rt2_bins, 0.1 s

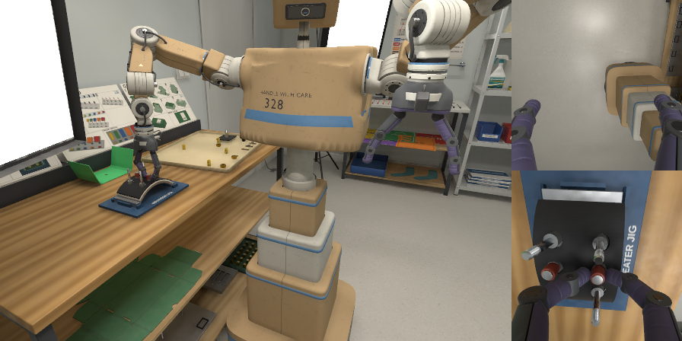R 304 -450 89, 4 -5 -100, 0 100 -5, 15, tips 0 -15 144, 0 16 145. L 388 332 285, 0 0 -100, 0 -100 0, 126, tips 0 75 146, 0 -74 147. Base. Camera 983 300 485, -83 -41 -38, -44 90 -2

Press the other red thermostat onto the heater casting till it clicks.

0 128 128 133 131 130 128 223 128 128 128 128 128 128 128 128 128 128 128 128 0 128 128 128 128 128 128 128 128 128
